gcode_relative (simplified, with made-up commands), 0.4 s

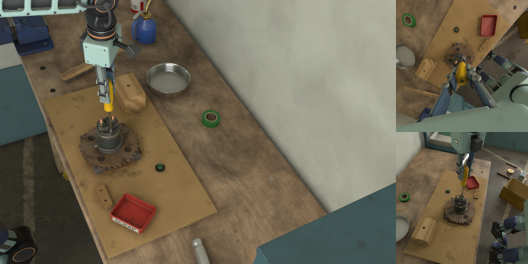R 468 38 281, -1 -1 -100, -62 -78 1, 26. Camera 225 -786 1125, 35 55 -76, 89 -46 8

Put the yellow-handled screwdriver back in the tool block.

G91 G1 X3.1 Y3.7 Z38.8 A0.0 B-0.1 C-1.5 S0.0
